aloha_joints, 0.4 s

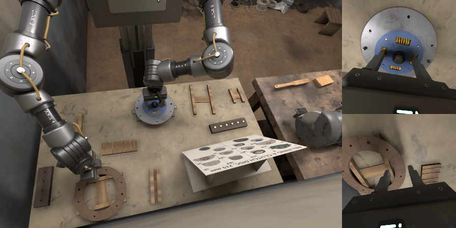R joints 79 18 -122 52 -55 12 40, 618 -284 56, 0 0 -100, -100 -2 0, 49. L joints 75 -1 -118 105 -67 -21 13, 343 26 66, 0 0 -100, -4 -100 0, 75. Torso joints 917. Base. Camera 803 -69 878, -42 18 -89, 22 97 9
[1.312, -0.025, -2.054, 1.833, -1.173, -0.371, 0.235, 0.68, 1.375, 0.320, -2.125, 0.915, -0.959, 0.208, 0.691, 0.45, 0.917, 0.000, 0.000, 0.000]

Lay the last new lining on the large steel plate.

[1.425, 0.116, -2.035, 1.957, -1.171, -0.313, 0.199, 0.37, 1.324, 0.279, -2.140, 0.833, -0.928, 0.224, 0.667, 0.45, 0.916, 0.000, 0.000, 0.000]
